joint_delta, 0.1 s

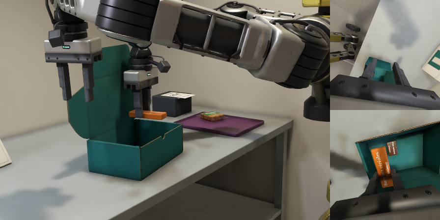R joints 101 5 -106 63 107 -82 51, 523 -7 125, -1 0 -100, -7 100 0, 31. L joints 116 52 -106 86 108 -93 -47, 486 289 231, 2 -6 -100, 99 17 1, 44. Torso joints 348. Base. Camera -148 971 406, 51 -83 -23, -86 -52 -3

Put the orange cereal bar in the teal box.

R497502500503497504500497 B500500500
